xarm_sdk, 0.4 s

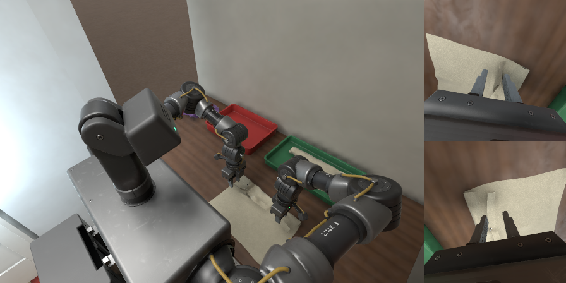R 464 -114 887, -1 0 -100, -100 -1 1, 33. L 458 141 887, 0 0 -100, 100 1 0, 34. Base. Camera 10 -310 1755, 44 58 -68, 73 -67 -9
right.set_servo_cartesian([463.5, -113.8, 886.8, 179.6, -0.1, -89.7])
right.set_gripper_position(252)
left.set_servo_cartesian([457.7, 140.9, 887.0, -179.9, 0.0, 90.5])
left.set_gripper_position(266)
base.move(0.0, 0.0, 0.0)

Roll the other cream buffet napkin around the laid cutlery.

right.set_servo_cartesian([469.5, -117.6, 866.8, 178.7, -0.1, -89.2])
left.set_servo_cartesian([472.7, 149.1, 867.9, -178.6, 0.3, 90.4])
base.move(-0.2, 0.0, 0.0)
